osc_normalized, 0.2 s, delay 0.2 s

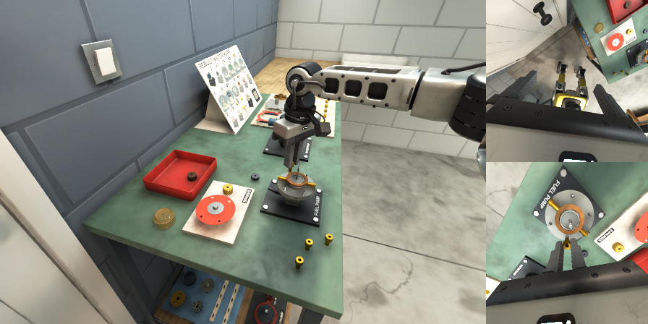R 502 -355 113, 0 0 -100, -19 98 0, 15. L 381 136 457, 0 0 -100, 0 -100 0, 110. Base. Head -25 36. Camera 119 -37 459, 73 -34 -59, -42 -91 0

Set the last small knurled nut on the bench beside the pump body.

[-0.008, -0.058, 0.165, 0.000, -0.001, -0.180, 0.82, 0.000, 0.000, 0.000, 0.000, 0.000, 0.000, -1.00, 0.000, 0.000, 0.000, 0.000, 0.000]
